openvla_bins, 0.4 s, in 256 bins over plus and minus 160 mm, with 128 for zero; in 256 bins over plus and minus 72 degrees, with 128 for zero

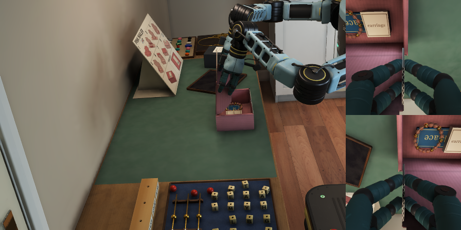R 204 -182 1753, -23 85 48, -6 48 -88, 0, tips 19 -5 130, 19 7 130, -19 6 131, -19 -6 130. L 186 -90 1581, -23 85 48, -12 47 -88, 0, tips 18 6 130, 19 -6 131, -19 -7 131, -19 6 130. Base. Camera 1640, -11 -88 -46

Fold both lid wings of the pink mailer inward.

149 144 134 131 112 164 0 128 128 128 128 128 128 128 128 128 128 128 128 149 144 135 132 107 161 0 128 128 128 128 128 128 128 128 128 128 128 128 128 128 128
